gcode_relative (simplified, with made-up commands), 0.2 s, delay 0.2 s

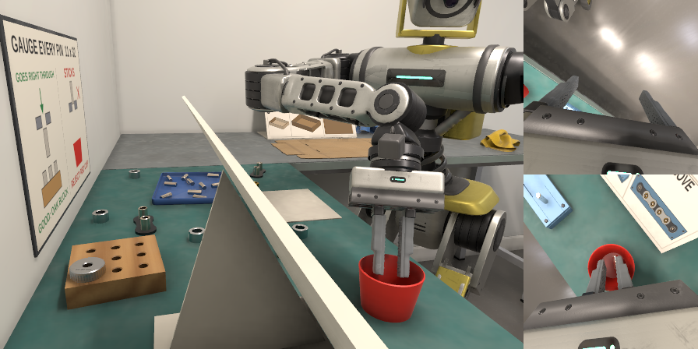R 466 153 860, 38 26 -89, 56 -83 0, 18. L 303 463 960, 0 0 -100, 0 100 0, 110. Base. Camera 882 324 1096, -69 -67 -28, -70 71 3

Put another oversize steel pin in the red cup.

T1 G91 G1 X-13.2 Y-46.7 Z11.8 A-2.7 B4.6 C-4.1 S18.4
